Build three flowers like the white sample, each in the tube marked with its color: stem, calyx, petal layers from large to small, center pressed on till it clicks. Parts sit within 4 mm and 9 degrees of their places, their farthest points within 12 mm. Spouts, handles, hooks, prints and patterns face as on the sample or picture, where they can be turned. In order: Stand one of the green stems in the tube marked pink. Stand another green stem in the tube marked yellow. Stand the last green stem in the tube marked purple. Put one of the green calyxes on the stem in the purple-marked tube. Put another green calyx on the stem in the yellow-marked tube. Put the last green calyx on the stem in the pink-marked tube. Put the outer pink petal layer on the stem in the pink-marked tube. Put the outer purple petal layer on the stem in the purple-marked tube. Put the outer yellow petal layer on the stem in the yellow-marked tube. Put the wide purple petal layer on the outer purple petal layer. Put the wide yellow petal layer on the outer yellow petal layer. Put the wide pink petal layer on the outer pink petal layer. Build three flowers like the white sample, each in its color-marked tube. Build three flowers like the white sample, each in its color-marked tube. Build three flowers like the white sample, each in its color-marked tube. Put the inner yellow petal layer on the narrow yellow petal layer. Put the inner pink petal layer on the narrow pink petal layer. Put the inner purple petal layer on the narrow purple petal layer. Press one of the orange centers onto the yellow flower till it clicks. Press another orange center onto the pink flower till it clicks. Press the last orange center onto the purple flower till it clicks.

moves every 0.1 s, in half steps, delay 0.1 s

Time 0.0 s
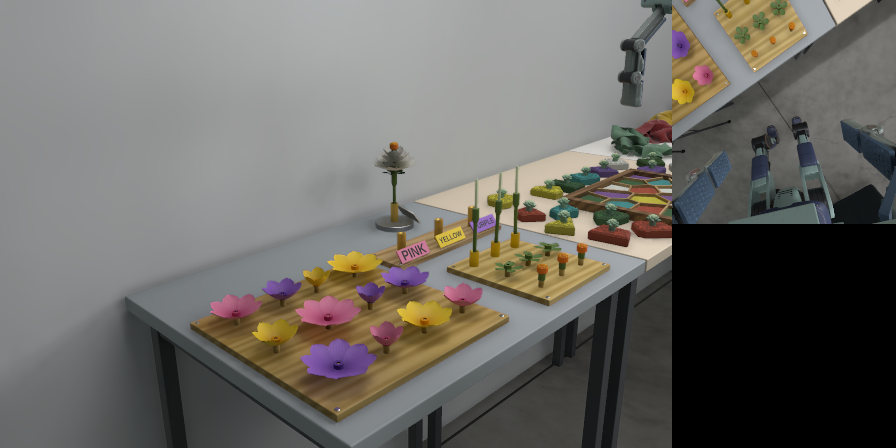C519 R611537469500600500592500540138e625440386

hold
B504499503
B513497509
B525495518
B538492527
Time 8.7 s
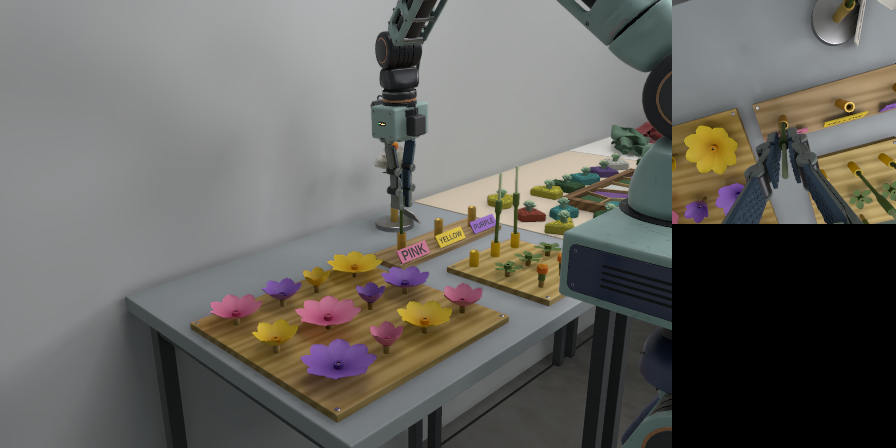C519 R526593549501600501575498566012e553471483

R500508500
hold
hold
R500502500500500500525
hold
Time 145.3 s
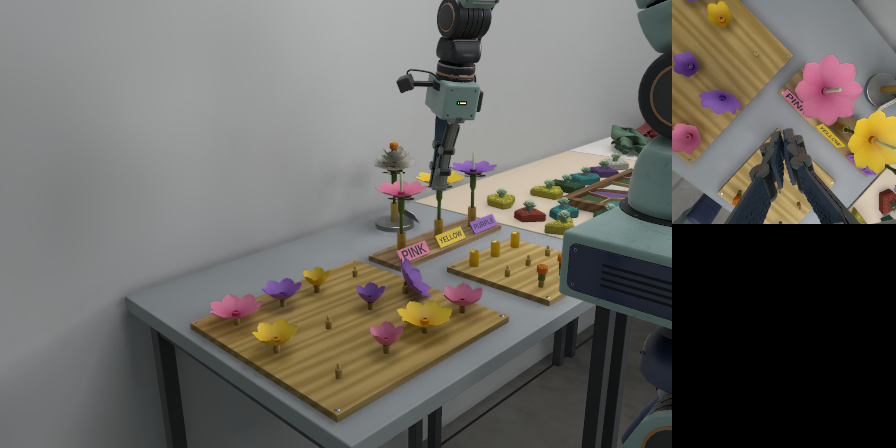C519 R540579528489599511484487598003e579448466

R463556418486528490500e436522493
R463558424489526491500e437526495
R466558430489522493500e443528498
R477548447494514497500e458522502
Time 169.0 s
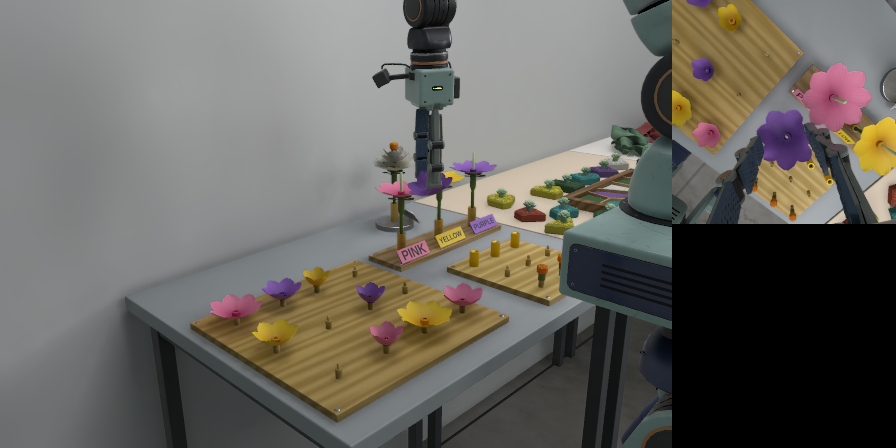C519 R537573531499600500480500598059e573451469

R536480572500464500500e508512531
R536482570500464500500
R536486572500464500500
R538490573502464500500
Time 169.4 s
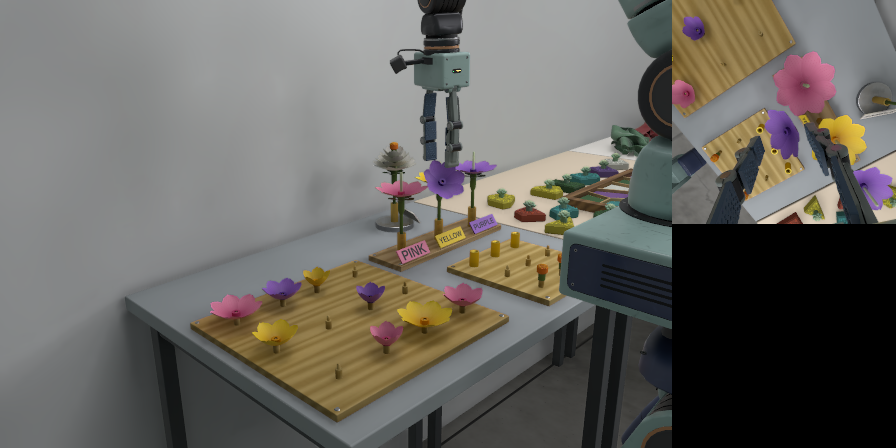C519 R546568548500600499451501587059e576455479

R538494573502464500500
R536494574500466500500
R536498574500466500500
R536502570500466500500
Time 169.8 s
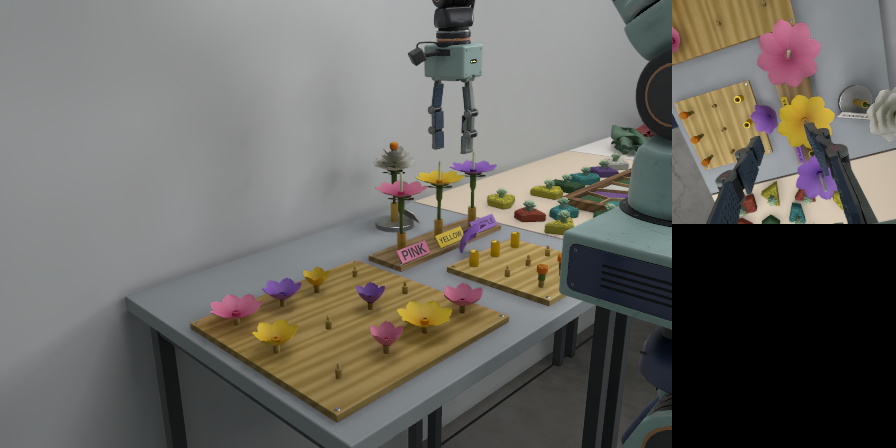C519 R554566565500600499430501571059e579461490

R530502558500476502500
R525502549502486500500
R519502536502494500500
R511502523
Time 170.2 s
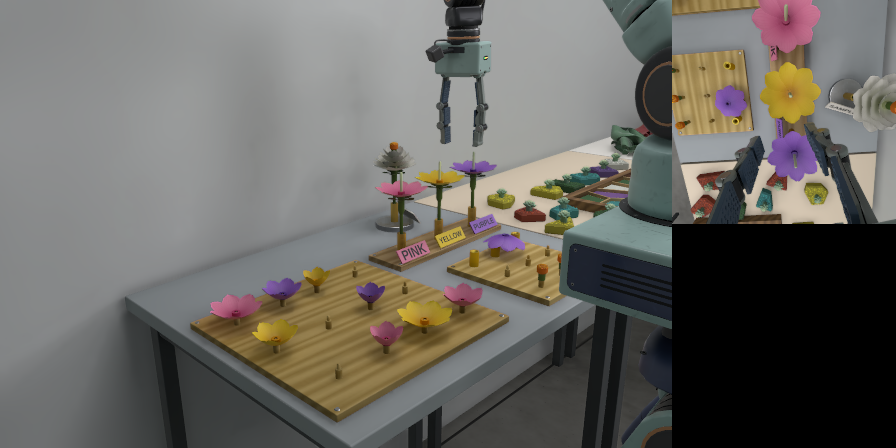C519 R561567577500600500419500559059e581467498

R506502511
hold
hold
hold
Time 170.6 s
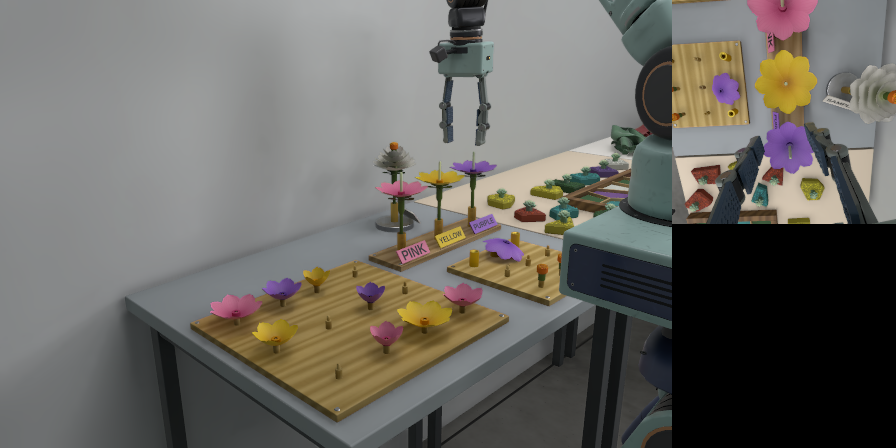C519 R562567579500600500419500559059e582468499

R506500483500504500530
R512502466500510500500
R516502453500522500500
R517508449500530500500
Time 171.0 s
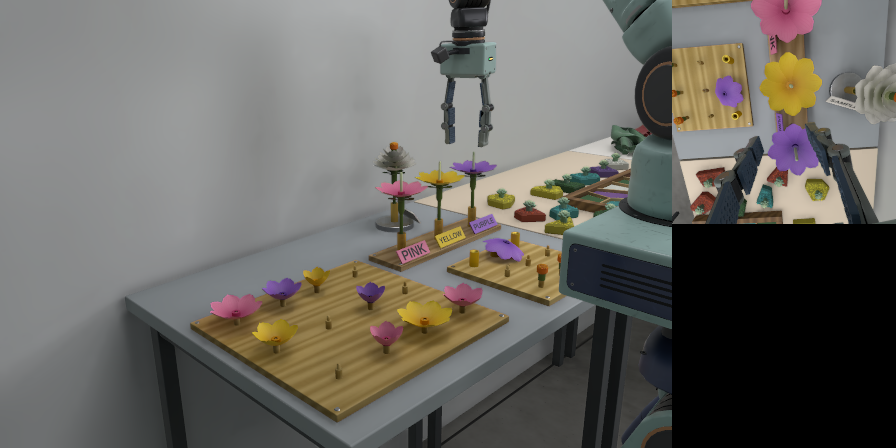C519 R563567575500600500422500563072e583464494

R519514447500534500500
R517518449500536500500e493476467
R516524453500536500500
R514530456500536500500
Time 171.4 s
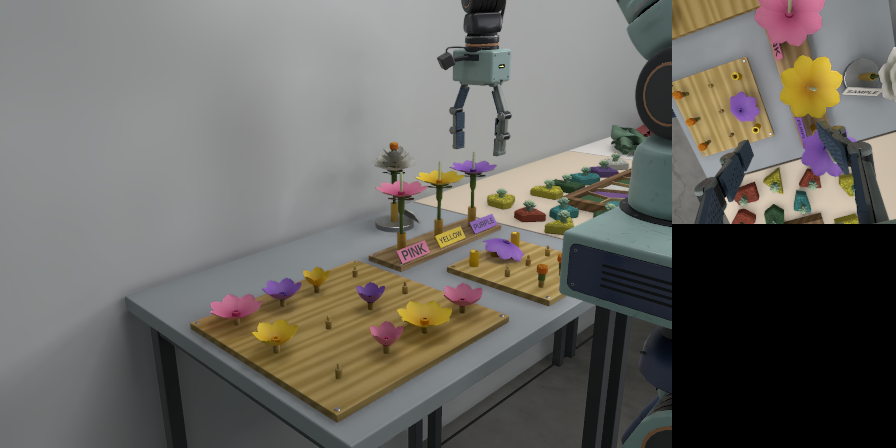C519 R568571563500600501442499581089e582458487

R515534460500536498500
R515538460500536498500
R513540464500534500500
R512542466500536500500
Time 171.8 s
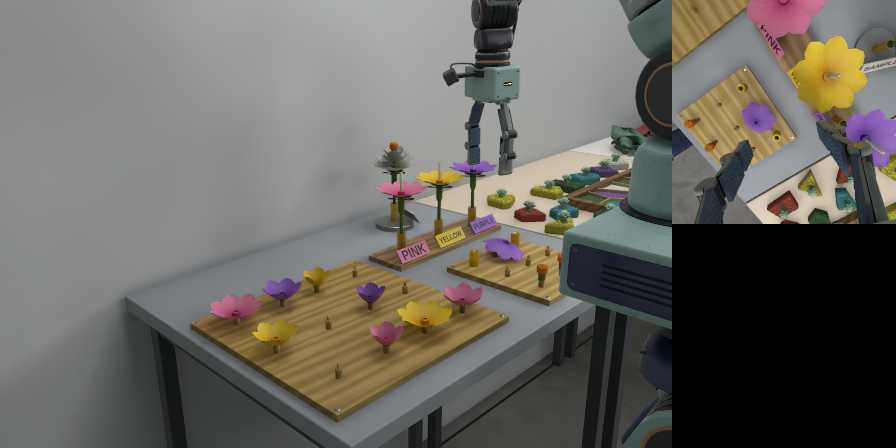C519 R571579554500600501467499594089e581456484

R510544470498536500500
R508546473498534500500
R511548474500534500500
R509550475500536500500
